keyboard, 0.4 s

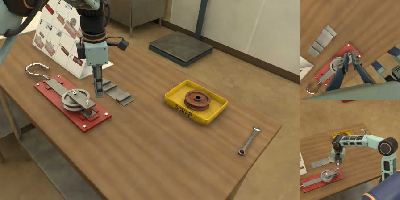R -136 490 637, 0 100 1, 29 1 -96, 12. Base. Camera 619, 4 63 77, 100 -6 0

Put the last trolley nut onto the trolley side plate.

> a41 r5 w7 q4 x12
